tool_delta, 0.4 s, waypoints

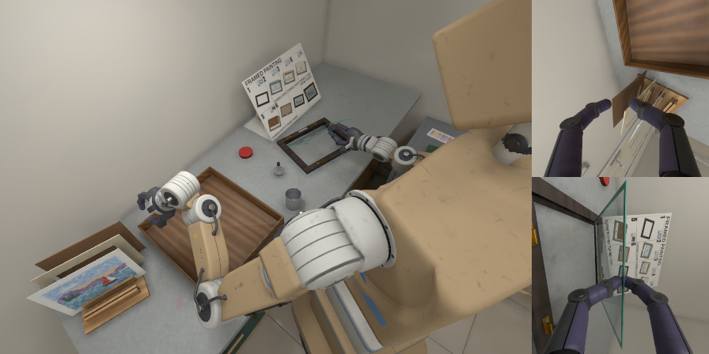R 211 734 800, -61 27 74, -14 -96 24, 0, tips 0 -5 144, 0 6 146. L -396 638 389, -70 69 17, 48 63 -61, 25, tips 0 21 146, 0 -21 146. Base. Camera 872, -6 78 62, 100 7 0

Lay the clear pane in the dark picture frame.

R495498503500498500500t500523486i500457465 L385475563459486528500t500500500i500500500 B500500500
